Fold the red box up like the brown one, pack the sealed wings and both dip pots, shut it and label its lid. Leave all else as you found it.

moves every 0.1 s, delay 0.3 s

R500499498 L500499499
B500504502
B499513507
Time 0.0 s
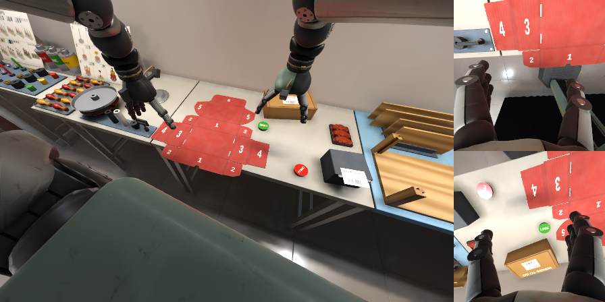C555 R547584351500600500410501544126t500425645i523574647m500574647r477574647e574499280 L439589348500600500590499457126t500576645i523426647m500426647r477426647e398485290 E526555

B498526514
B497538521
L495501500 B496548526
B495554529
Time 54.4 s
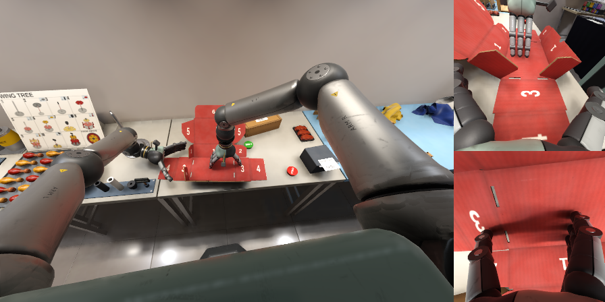C551 R500660358500600501400500502126t500425645i523574647m500574647r477574647e555544332 L444652354594532489489496401126t500602625i523399629m500398629r477397628e407581300 E491552

R498508489500498501500 L497499487e496505495 B509502491
R500508492t500502501m500499500 L499499491 B505501494
Rr500498501 L501498495
Ri500499500
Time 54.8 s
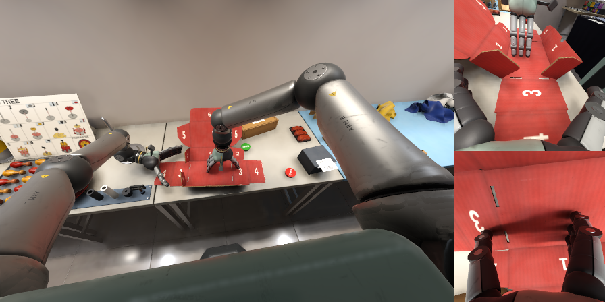C551 R496660353500600501400500498126t500424645i523574647m500574647r477574647e553544331 L442653348594532492494496400126t500602625i523399629m500398629r477397628e401582296 E491552

hold
hold
hold
R501501499505500500500 L503505512500501500500
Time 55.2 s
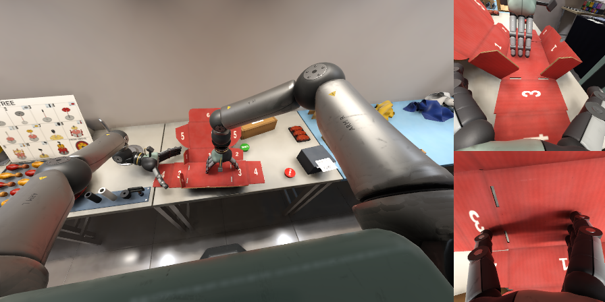C551 R496660352500600501400500497126t500424645i523574647m500574647r477574647e553544332 L441652346594532492493496400126t500602625i523399629m500398629r477397628e400583296 E491552

R501502498511500501500t500503500 L504510524500503500500
R502505497514500502500r500499500e508509501 L513508524500505500500
R503507497515501501500r500501500e508512501 L522505519500505500500t500499501i500501501r500501501
R502507497511501500500m500501500r500502499e500512501 L525504510500504500500t500495504i500505503m500505503r500505503
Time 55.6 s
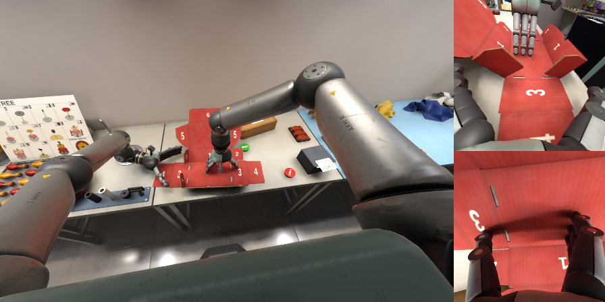C552 R496660352500600506400501497126t500425645i523574646m500574647r477573647e553543332 L441654350594532491492496400126t500602625i523399629m500398629r477397628e401582297 E491552

Rt500501501e497508500 L523503499t500494505i500506504m500506504r500506504
Rt500500501i500496502 L514502489i500506503m500506503r500505503
Ri500496502 L505500481t500499500i500501500m500501500r500501500e489497497
Ri500496502 L501499477t500497502i500502501m500502501r500502501e483498493
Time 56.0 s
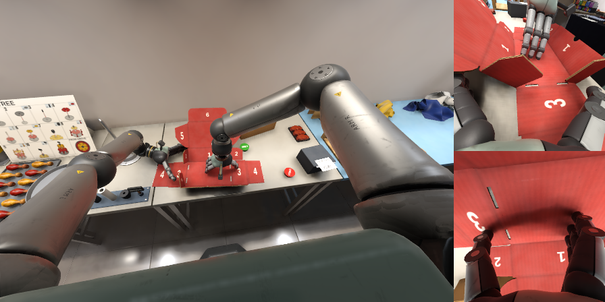C551 R495660352498597522400498497126t500426645i523576645m500574647r477573647e556545332 L449656357593532484485495401126t500600627i523402631m500401631r477401631e413585302 E491552

Ri500496502 L501500475t500495504i500502502m500502501r500503502e476501488
Ri500496502 L501499475t500497503i500501501m500501501r500502501e472505483
Ri500495502 L501499475t500497502i500502501e470510477
L506499480499498500500t500498502i500503502m500501501r500502502e470518471
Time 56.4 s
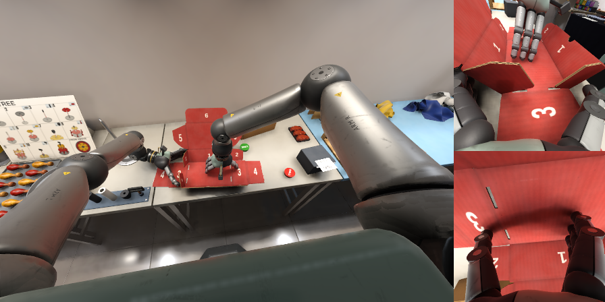C551 R495660352497597522400498497126t500425645i523575646m500574647r477574646e557545332 L452657349594532485486496401126t500596630i523405633m500405633r477404633e409584300 E491552

Rt500500501 L507499490500494500500r500502502
L507499496500492500500i500503502m500502501
R502508500t500501500i500495502 L508499498500492501500r500502501
L509499499500491501500e483515468
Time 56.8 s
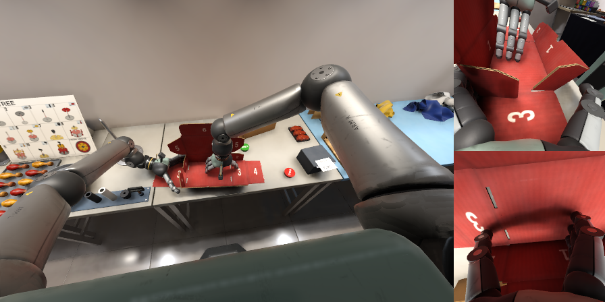C551 R495660352497598522400498496126t500425645i523575646m500574647r477574646e557545332 L453657341594532488489496401126t500593633i523405633m500406634r477405633e395589289 E491552

L508498500500491500500t500499500e485510473
L505498500
Ri500495503 L503498501
L502499503
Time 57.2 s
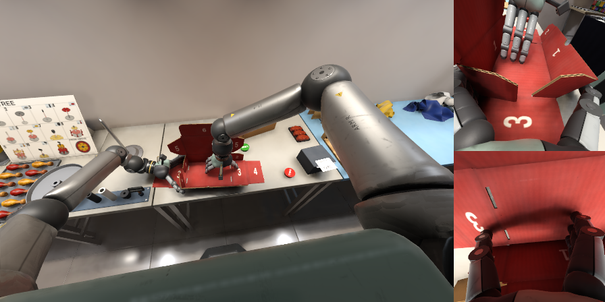C551 R495660352497598522400497496126t500424645i523575646m500574647r477574646e557545332 L455657341594533500502495400126t500592634i523405633m500406634r477406634e386597274 E491552

R502507500t500504500i500494501m500497500r500497500 L501498503t500500501i500503502r500501501
R502503499t500507500i500492500m500493500r500493500 L501498503t500499501
R502498498t500510500i500489500m500491500r500491500 L500499503m500502501r500502501
R501492496t500513501i500485501m500490500r500490500 L500499503t500497502i500502501r500502501
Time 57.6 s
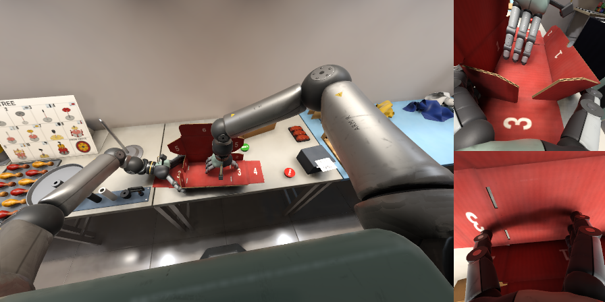C551 R495660352496598522400497496126t500424645i523575647m500574647r477574646e557545332 L455656342594533502504495400126t500592633i523406634m500407634r477407634e385598272 E491552

R502486496t500511501i500485502m500490500r500490500 L500498502t500496502i500502501m500502501r500502501
R502483496t500509500i500488500m500490499r500489500 L500497501t500495503i500503502m500503502r500502501
R502483495t500506500i500489500m500489500r500489500 L500498501t500495503i500503502m500503502r500503501
R502483495t500506500i500489500m500489500r500489500 Lt500496503i500503502
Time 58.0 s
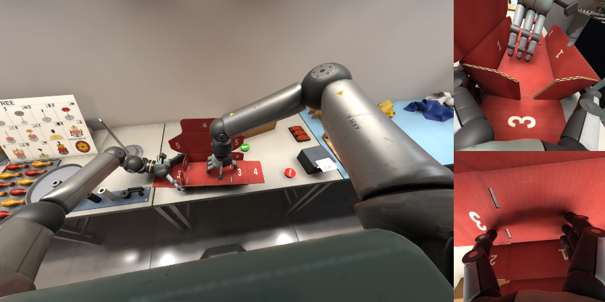C552 R496658350498597522400499497110t500435645i523563646m500563647r477562647e557544331 L455656342595532502504495400126t500591634i523408635m500409635r477409636e386598272 E491552

R502485495t500506500i500489500m500489500r500489500 Lt500496503i500503502m500503501r500503501
R502492497t500508500i500488500m500489500r500488500 Lt500495503i500504502m500503501r500502501
Rt500509500i500488500m500489500r500488500 L501499499t500495503i500504503m500503502r500503502
Rt500510500i500488500m500488500r500488500 Lt500494503i500504502m500503502
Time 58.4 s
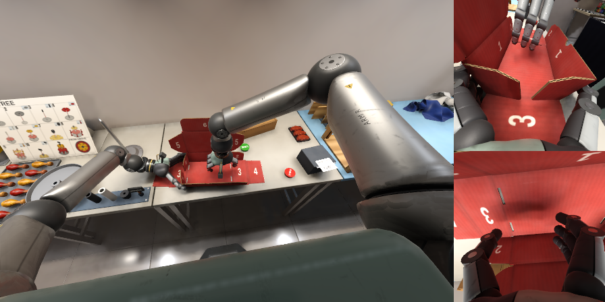C552 R496650349499597523400499497089t500442645i523550647m500549647r477549647e558539331 L455656343595532502504495400126t500588636i523409636m500411637r477412637e386597273 E491552

Rt500510500i500488500m500488500r500488500 Li500504502m500504503r500503502
Rt500510500i500488500m500488500r500488500 Lt500495503i500504502m500505503
Rt500510500i500488500m500488500r500488500
Rt500510500i500488500m500488500r500488500 Lm500504502r500502501
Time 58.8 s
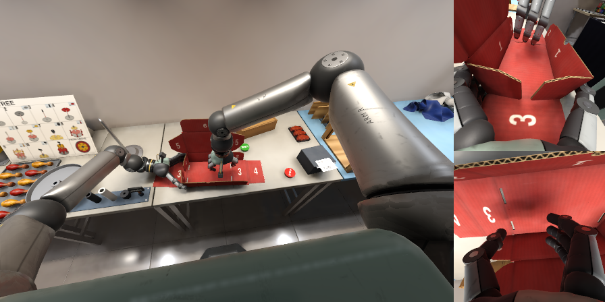C552 R496649349499597523400499497067t500452645i523536647m500536647r477535647e559538331 L455656343595532502504495400126t500584638i523412637m500414638r477415639e386597273 E491552

Rt500511500i500488500m500488500r500489500 Lt500496503i500502502m500505503r500502502
Rt500511500i500495500m500494500r500495500 Lt500496502m500505503r500503502
R502496498t500512500i500495500m500495500r500496500 Lt500495502i500503502m500506503r500503502
R504488496t500512500e504491499 Lt500494502i500504502m500507503r500504502
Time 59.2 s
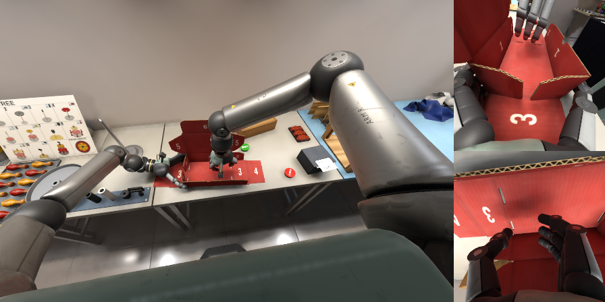C552 R496649349499597523400499497041t500463646i523521647m500522647r477521647e559538331 L455656343595532502504495400126t500582640i523414639m500416640r477417640e386597273 E491552

R505481494t500513499i500498500e506487498 Lt500495502r500505502
R505479493t500505498i500497499m500497499r500497499e506485497 Lt500497502i500506503m500505503r500504502
R506480492500500501500t500502500i500499500m500499500r500499500 Lr500504502
R508481491t500503500 Lm500503502
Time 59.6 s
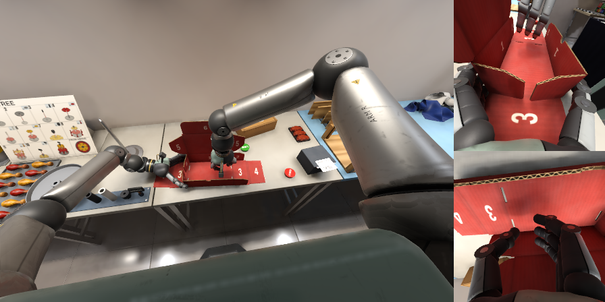C552 R497646348499597523400499497022t500476646i523515647m500516647r477516647e560537331 L455656343595532503504495400126t500579641i523417641m500419641r477419641e386597273 E491552

R510483490498499502500t500503500i500499500m500499500r500499500 Lt500496502i500503502m500504502r500504502
R511485489497499504500t500501500i500501500m500501500r500501500 Li500503502r500505503
R513487487497499506500m500501500r500501500 Li500504502m500504502r500506503
R514491486497499506500t500502500i500501500 Lt500495502i500504502r500506503
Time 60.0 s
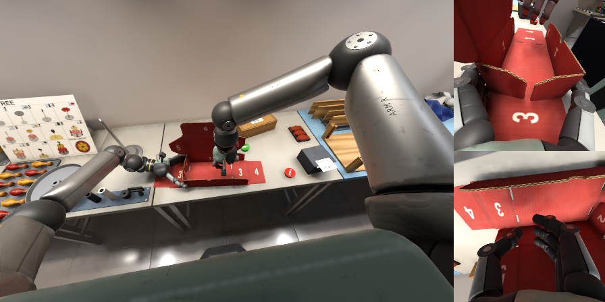C552 R500638344497597523400498497016t500481645i523514647m500515647r477515647e564530329 L455656343595532503504495400126t500580642i523421643m500421643r477421642e386597273 E491552

R513495487496499506500 Lt500495503i500504502r500506503
R512497488496499506500 Lt500495503i500504502m500503502r500506503
R512498488496499507500 Lt500492504i500506503m500505503r500509504
R513499488496499507500 Lt500491504i500506503m500506503r500511504
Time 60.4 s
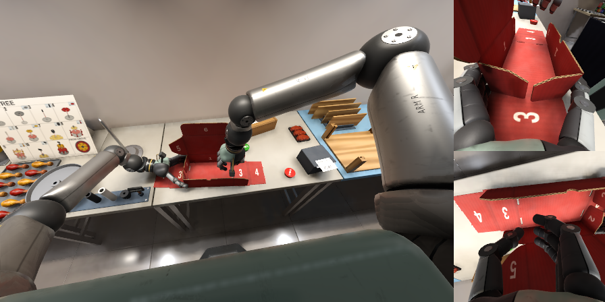C552 R504633339489598518401490496015t500482645i523515647m500515647r477515647e576528327 L455656343595532503504495400126t500579642i523423644m500423644r477423644e385597273 E491552

R513499488496498506500e530504490 Lt500490505i500507504m500507503r500511505
R513499488496498506500 Lr500511504
R512499488496499506500 Lt500489505m500505502r500511504
R512500488496499507500
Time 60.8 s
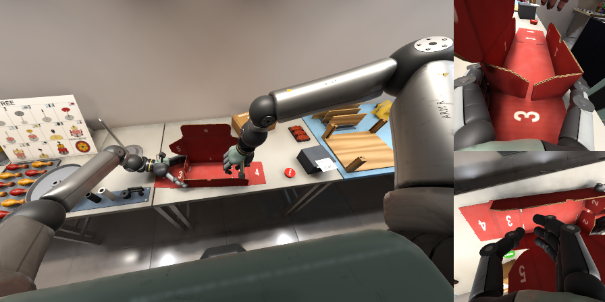C552 R509633334479597512402480495014t500483645i523515647m500515647r477515647e590531324 L454655344595532503504496400126t500579643i523426646m500424645r477424645e385597273 E491552

R512500489497499507500
R513502489497499507500 Li500507502m500503501
R512503490497499507500
R511504490497499507500
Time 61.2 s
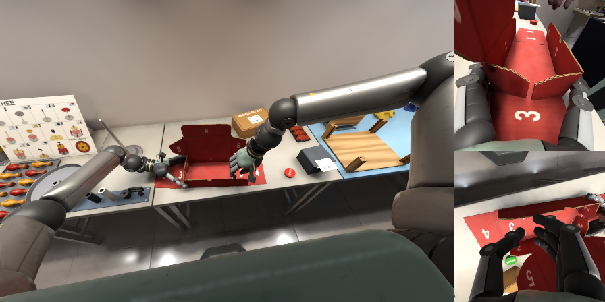C552 R514632329469595506405470495014t500483645i523515647m500515647r477515647e602533318 L455656344595532503504496400126t500580643i523426647m500425646r477425646e386597273 E491552

R511505491497499507500
R511507492497499507500
R511508492498500507500
R510509493499500507500
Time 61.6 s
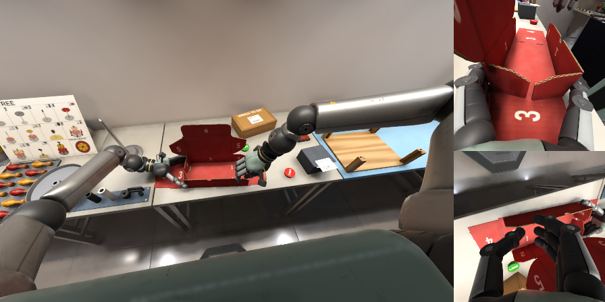C552 R519634325460591501409460495014t500483645i523515647m500515647r477515647e614539311 L454656344595532503504496400126t500580643i523427646m500425646r477425646e385597273 E491552

R509510493499500507500 Lm500502501r500511504
R509512494499500508500
R509513495499500508500
R509514496499500507500
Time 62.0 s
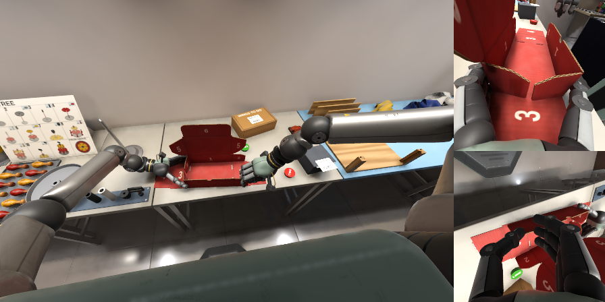C552 R523638322450587498413450496014t500484645i523515647m500515647r477515647e623544303 L454656344595532503504496400126t500580643i523427646m500425646r477425646e385597273 E491552

R508514497500500507500
R508515496500500508500 Li500507503m500502501
R508515496500500508500
R507513496500500507500
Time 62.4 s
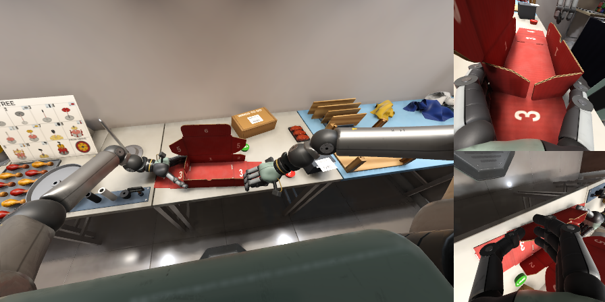C552 R526644320441581497420441496014t500484645i523515647m500515647r477515647e630550295 L454656344595532503504496400126t500580643i523427646m500425646r477425646e385597273 E491552

R507511497500500506500
R505509497500500505500
R504507498500500503500 Li500508503m500501500
hold
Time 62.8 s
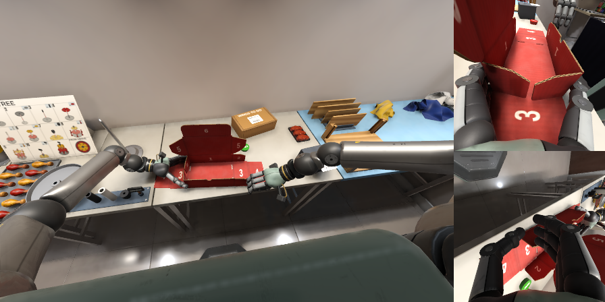C551 R529650319432573497427432497014t500484645i523515647m500515647r477515647e633555290 L454656344595532503504496400126t500580643i523426647m500425646r477425646e385597273 E491552

hold
hold
hold
hold
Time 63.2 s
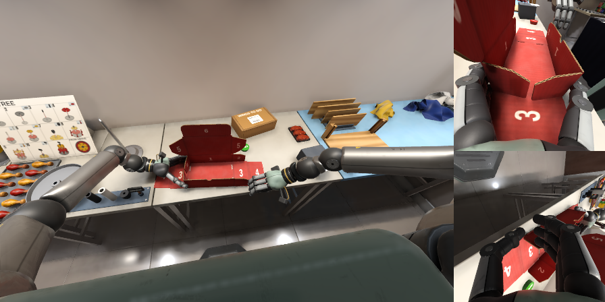C551 R530652318430571497429429497014t500484645i523515647m500515647r477515647e634556288 L454656344595532503504496400126t500580643i523427647m500425645r477425646e385597273 E491552

R499500499
R498500499
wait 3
R496508505
R492516513500499501500
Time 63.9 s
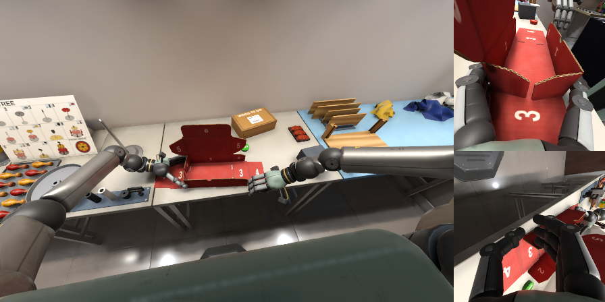C551 R530652318430571497429430497014t500484645i523515647m500515647r477515647e634556288 L454656344595532503504496400126t500580643i523427647m500425645r477425646e385597273 E491552

R491512523
R491504530
R485500531
R478499528r500499500
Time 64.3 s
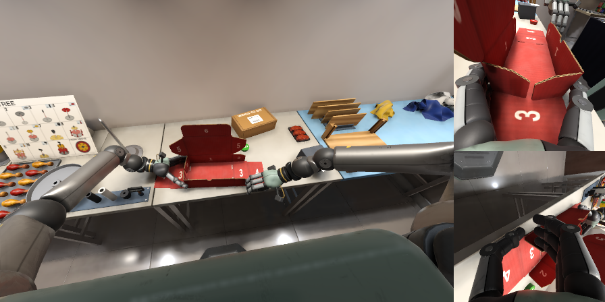C551 R528657322429570496430429496014t500484645i523515647m500515647r477515647e631558292 L454656344595532503504495400126t500580643i523427647m500425645r477425646e385597274 E491552

R476499527
R476498527 Li500509503r500512504
R475499517r500501500
R472499507r500503501
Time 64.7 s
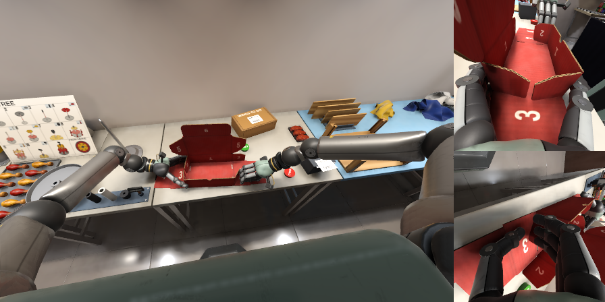C552 R521657335429570496430429496014t500484645i523515647m500515647r477514646e624560302 L454656344595532503505496400126t500580643i523427647m500425645r477425646e385597273 E491552

R472499496 L504500497500501500500
R476499491i500505502r500501500e486503511
R488499491i500505502e492498507
R498499496e498498502
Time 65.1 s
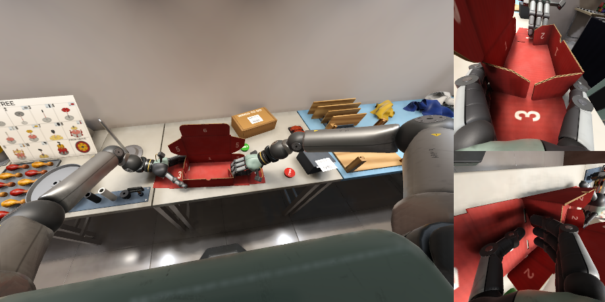C552 R510657342429570496430429496013t500484645i523511645m500514646r477515647e615562310 L454656344594533503505496400126t500580643i523427647m500424645r477425646e385597273 E491552

R514500503
R529500508i500503500
R540499514500500502500 L501500499
R545498519500500504500i500500499
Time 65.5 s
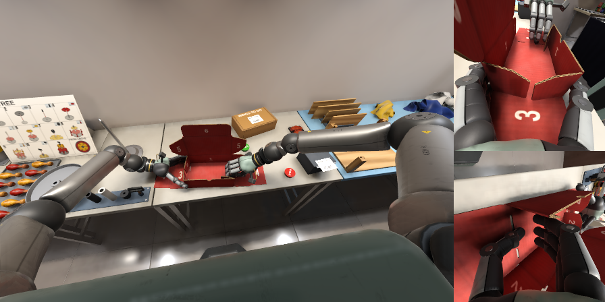C552 R506657340429570496430429496014t500484645i523515647m500515647r477515647e612562312 L455656343595533503504496400126t500580643i523427647m500425645r477425646e385597273 E491552

R545498525499500506500i500498500
R541498531499500507500i500498500e504500496
R529499539500500506500e492501507
R515499545500500504500
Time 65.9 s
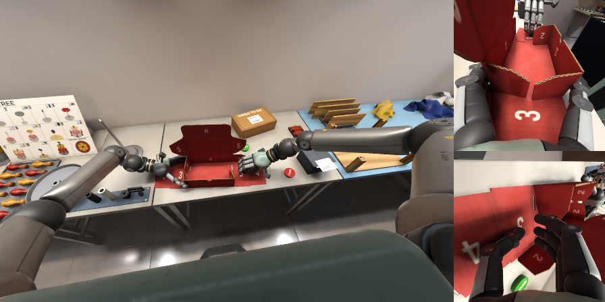C552 R523657347426567496433426496014t500484645i523517647m500515647r477515647e619561306 L454656343594533503504496400126t500580643i523427647m500425645r477425646e385597273 E491552

R498500545
R486501538
R479501514
R478500489 Lt500487505i500505502m500507503r500509503
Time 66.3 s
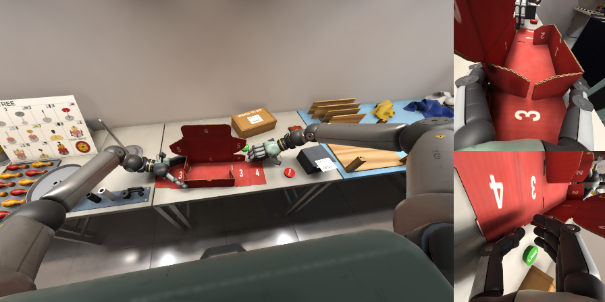C552 R534656365421561495439421497014t500484645i523515647m500515647r477515647e617562308 L454656343594533503504496400126t500580643i523427647m500425645r477426646e385597273 E491552

R484500471
R490499465
R493499462
R493499463e514497488
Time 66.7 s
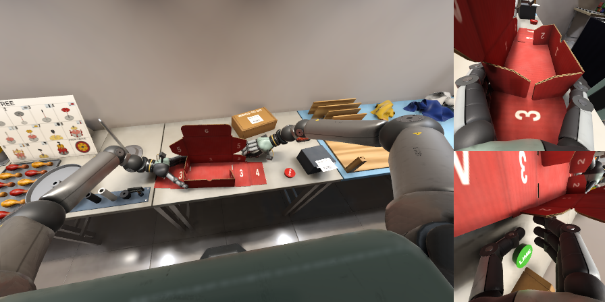C552 R525657368421562495439421497014t500484645i523515647m500515647r477515647e610564313 L455656343595533503504496400126t500581642i523427647m500426646r477426646e385597273 E491552

R485499469e505499496
R475499477e497502502 Lt500487505m500507503r500508503
R469500486i500501500e489505509
R469500494
